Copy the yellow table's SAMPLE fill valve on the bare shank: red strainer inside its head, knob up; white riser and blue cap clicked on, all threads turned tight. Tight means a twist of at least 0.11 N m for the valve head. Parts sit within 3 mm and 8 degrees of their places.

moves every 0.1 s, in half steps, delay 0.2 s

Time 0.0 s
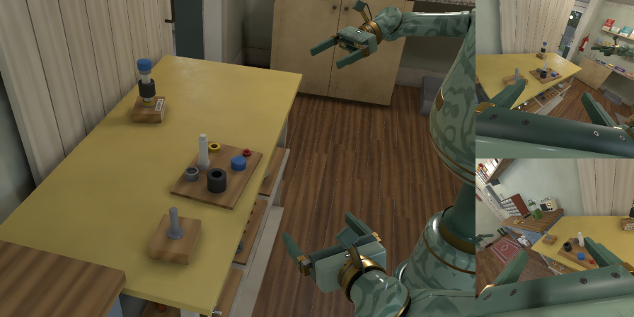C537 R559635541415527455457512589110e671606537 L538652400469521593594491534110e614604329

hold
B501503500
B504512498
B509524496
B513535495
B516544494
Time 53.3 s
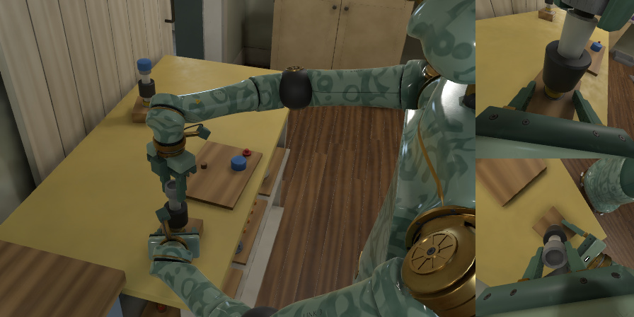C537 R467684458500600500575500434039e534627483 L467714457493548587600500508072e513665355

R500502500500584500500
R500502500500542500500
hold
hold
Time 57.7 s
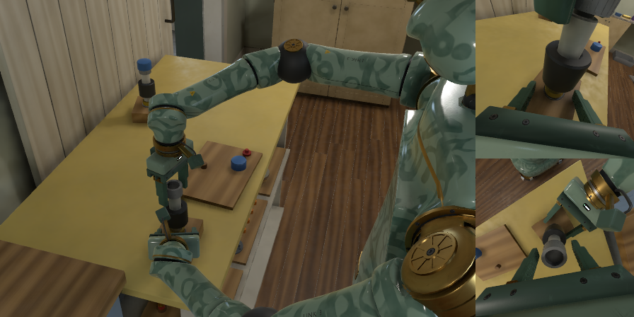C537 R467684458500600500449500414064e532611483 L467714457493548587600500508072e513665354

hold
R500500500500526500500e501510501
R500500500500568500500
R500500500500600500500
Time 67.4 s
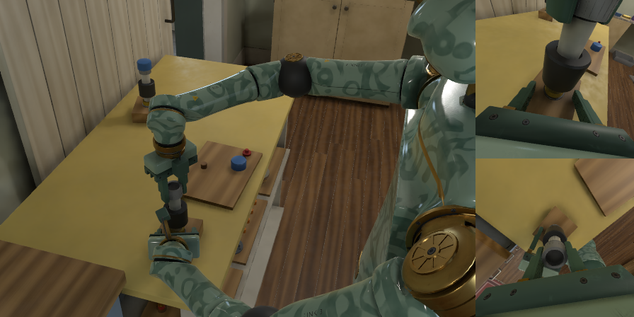C537 R467685457500600500580500560039e533620484 L467714457493548587600500508072e513665355

R500500500501612501500
R500500500501612501500
R500500500499612501500
R500500500499612501500
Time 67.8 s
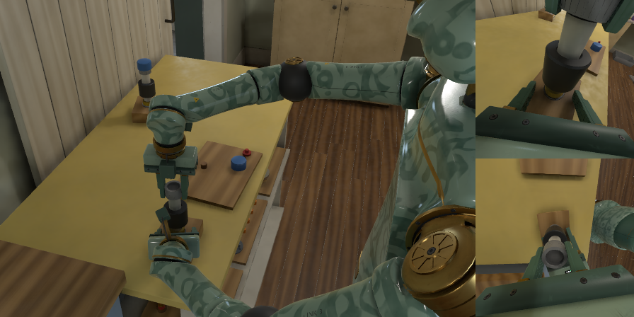C537 R467685458500600500598500482039e534622484 L467714457493548587600500508072e513665355

R500502500500612500500e504524496
R500502500500610500500
R500502500500610500500
R500502500500604500500
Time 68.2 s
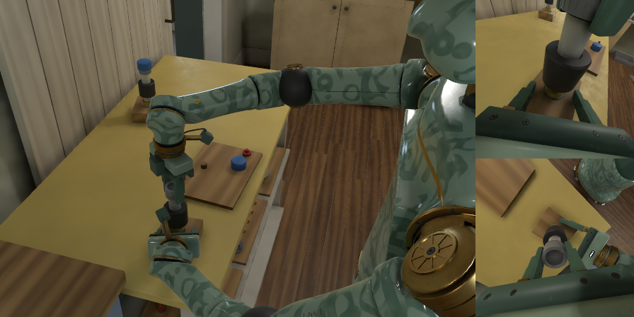C537 R467685458500600500553500415039e534626483 L467714457493548587600500508072e513665355

R500502500500566500500
R500502500500524500500
hold
hold
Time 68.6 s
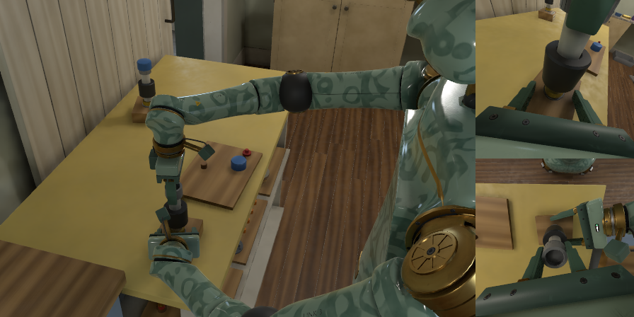C537 R467685458500600500496500400039e535629482 L467714457493548587600500508072e513665355

R500500500500500500525
hold
hold
hold
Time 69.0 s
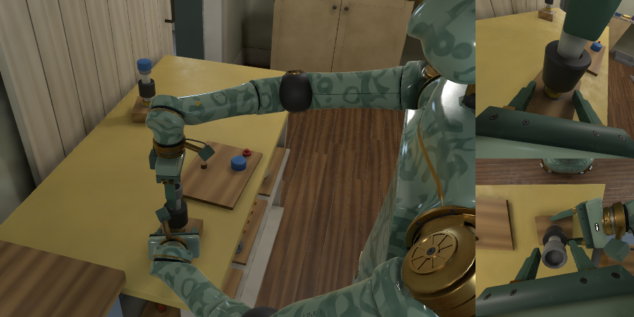C537 R467685458500600500495500400064e535629482 L467714457493548587600500508072e513665355

R500500500500492500500
R500500500500454500500
R499500501500416500500
R499500501500396500500
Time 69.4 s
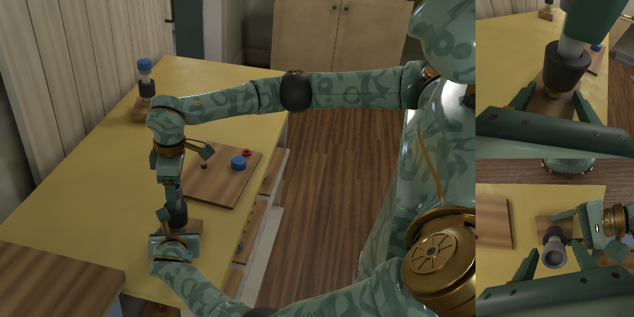C537 R467685457500600500497500400064e535629482 L467714457493548587600500508072e513665355

R499500501500392500500
R500500500500392500500
R500500500500394500500
R499498501500394500500
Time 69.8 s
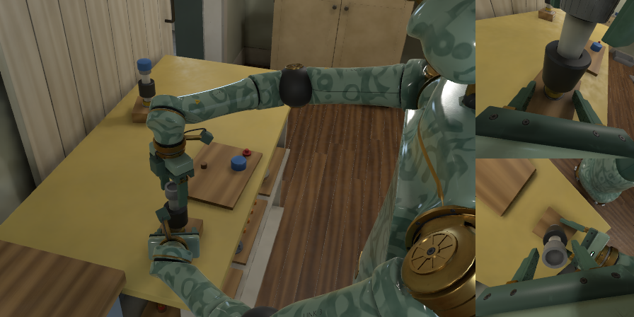C537 R467685458500600500570500428064e534626483 L467714457493548587600500508072e513665355

R499500501500394500500
R499500501500392500500
R500500500500392500500
R500500500501392499500
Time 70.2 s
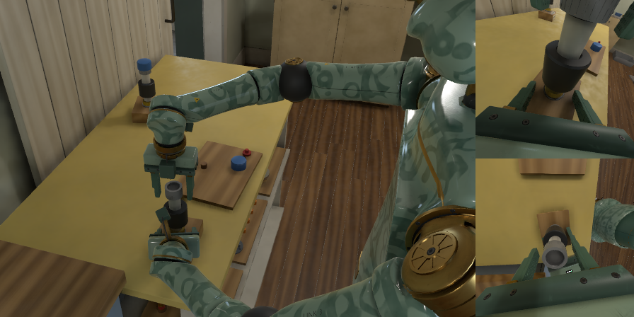C537 R467685458500600500599500490064e534623484 L467714457493548587600500508072e513665355

R500500500501394499500
R499500501500394500500
R500500500500392500500
R499498501500392500500
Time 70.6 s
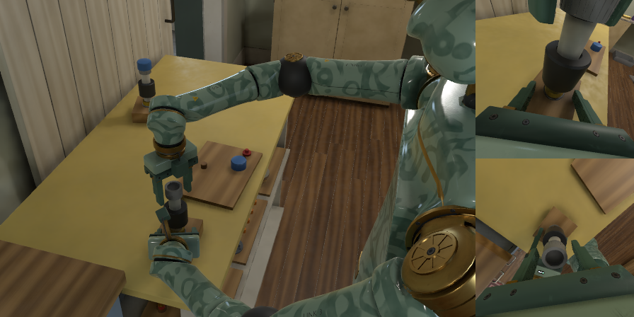C537 R467685457500600500570500571064e533620484 L467714457493548587600500508072e513665355

R500500500500392500500
R497500500500394500500
R499500501500394500500
R500500500500392500500
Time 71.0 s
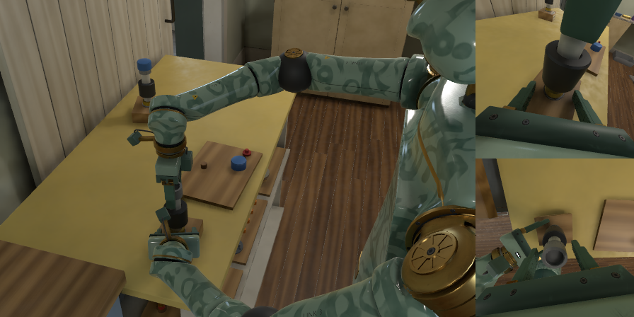C537 R467685458500600500497500600064e533617484 L467714457493548587600500508072e513665355

R500500500501392499500
R499498501501394499500e497498497
R500498500500394500500
R500502500499392499500
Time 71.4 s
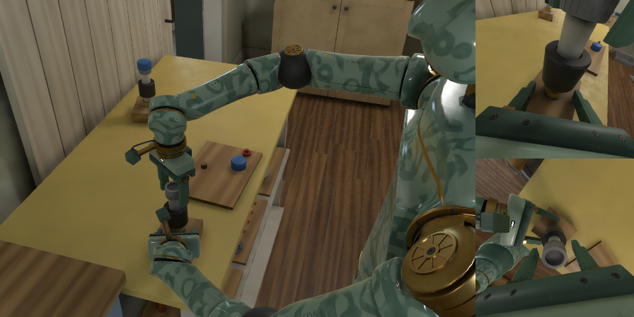C537 R467685458500600500427499568064e533615484 L467714457493548587600500508072e513665355

R499500501500392500500
R500500500501392499500
R499500501501394499500
R497500500500394500500
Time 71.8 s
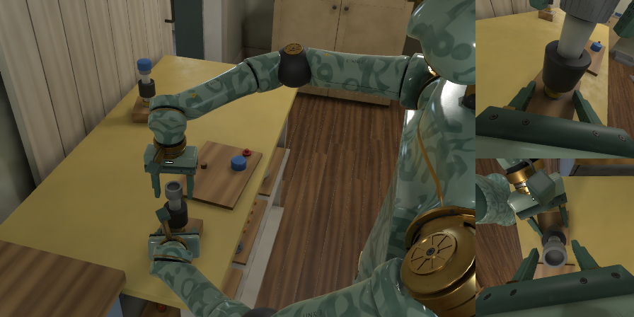C537 R467685458499600500400499495064e533614484 L467714457493548587600500508072e513665354

R499500501500400500500
R501500501500436500500
hold
hold
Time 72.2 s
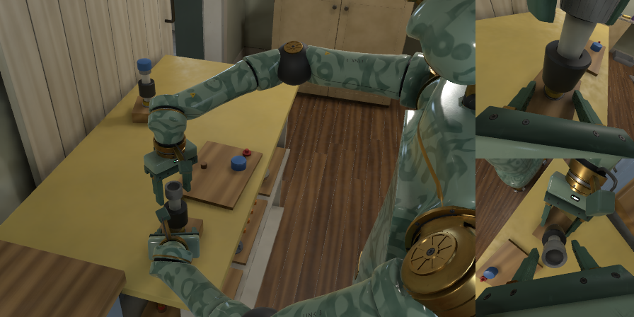C537 R467685458499600500429499429064e532612483 L467714457493548587600500508072e513665354

hold
R500500500501500499472
hold
R497500500500500500500
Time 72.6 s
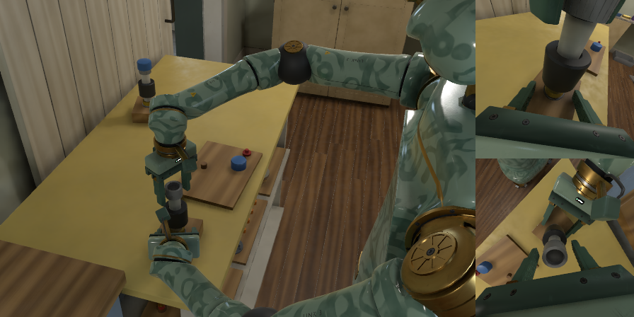C537 R467685458499600500432499426063e532612483 L467714457493548587600500508072e513665354

R499500501
R499500501500522500500
R499500501500562500500
R499500501499592501500
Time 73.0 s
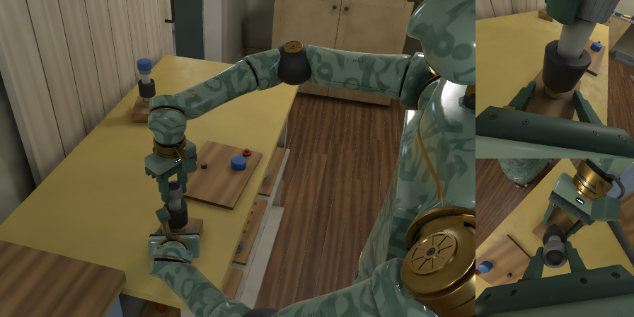C537 R467685458500600500432500426039e532612483 L467714457493548587600500508072e513665354

R499500501499600501500
R499500501499602501500
R499500501499602501500
R497500500499602501500
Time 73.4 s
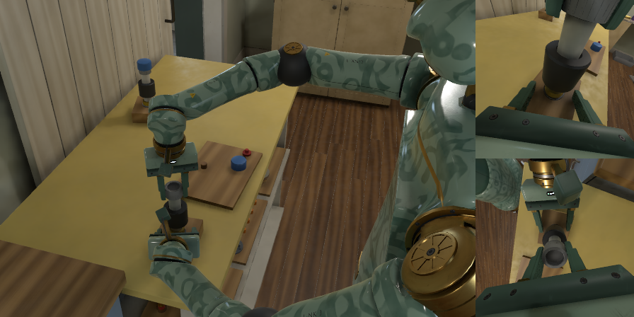C537 R467685458500600500403500475039e532613483 L467714457493548587600500508072e513665354

R497500500500602503500
R499500501501602501500e503514503
R499500501500602500500
R500500500499580501500
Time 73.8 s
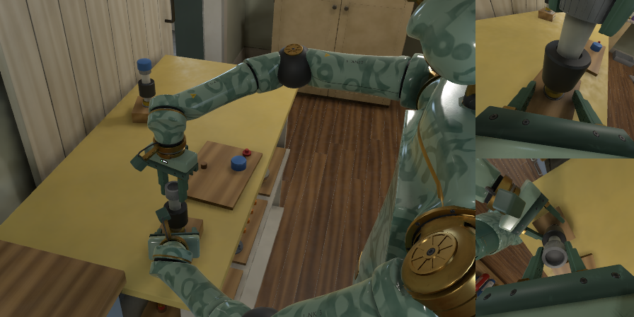C537 R467685458500600500417500556039e532614483 L467714457493548587600500508072e513665354

R499500499499540501500
hold
hold
R500502500501502501524
